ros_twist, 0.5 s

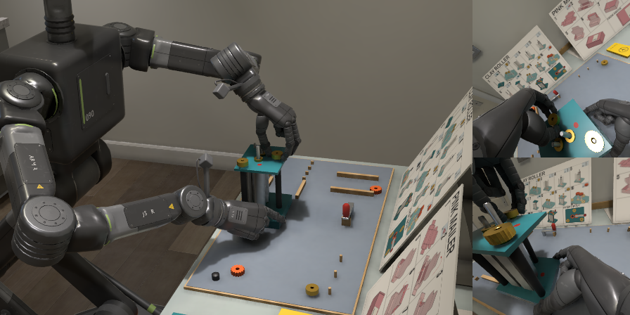R 490 -47 26, -1 77 -64, 100 1 0, 67, tips 15 -8 124, 16 102 125, 6 45 63, -10 43 56, -22 42 51. L 521 7 169, 0 -1 -100, -100 7 0, 21, tips 14 -29 124, 24 -66 125, 6 -64 126, -10 -40 66, -21 -39 59. Base. Camera 895 -1253 821, -31 84 -45, 94 32 -6

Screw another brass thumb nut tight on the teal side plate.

right_twist: {linear: {x: 0.000, y: 0.000, z: 0.000}, angular: {x: 0.00, y: 0.00, z: 0.00}}
right_gripper: {position: 0.051}
right_thumb: {thumb_x: 0.000, thumb_y: 0.000, thumb_z: 0.000}
right_index: {index_x: 0.000, index_y: 0.000, index_z: 0.000}
right_middle: {middle_x: 0.000, middle_y: 0.000, middle_z: 0.000}
right_ring: {ring_x: 0.000, ring_y: 0.000, ring_z: 0.000}
right_little: {little_x: 0.000, little_y: 0.000, little_z: 0.000}
left_twist: {linear: {x: 0.002, y: 0.000, z: 0.000}, angular: {x: 0.01, y: 0.01, z: -1.20}}
left_gripper: {position: 0.003}
left_thumb: {thumb_x: 0.002, thumb_y: -0.008, thumb_z: -0.003}
left_index: {index_x: -0.002, index_y: 0.010, index_z: -0.001}
left_middle: {middle_x: 0.000, middle_y: 0.003, middle_z: -0.003}
left_ring: {ring_x: 0.000, ring_y: 0.000, ring_z: -0.006}
left_little: {little_x: 0.000, little_y: 0.000, little_z: -0.006}
cmd_vel: {linear: {x: 0.000, y: 0.000}, angular: {z: 0.000}}
